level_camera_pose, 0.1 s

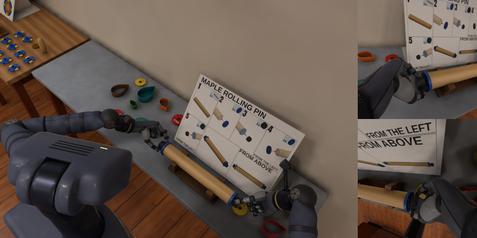R 205 937 433, -93 36 3, 34 86 38, 23, tips 14 21 124, 16 72 126, 7 45 63, -10 42 56, -22 42 51. L -64 934 666, 53 71 -47, -67 2 -74, 22, tips 15 -22 124, 15 -73 125, 6 -45 63, -10 -43 56, -22 -42 51. Base. Camera 1795, 0 76 65, 100 0 0
R551734358407536503534586538023t500500500i500500500m500500500r500500500l500500500 L484734417553571453433502426022t500500500i500500500m500500500r500500500l500500500 B500500500

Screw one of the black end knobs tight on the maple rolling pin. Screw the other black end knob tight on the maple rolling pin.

R551734358417554514552565556029t501494500i500505500m500499505r500500503l501498502 L484734417539569439435473429029t500506500i500495500m500501505r500502503l501502502
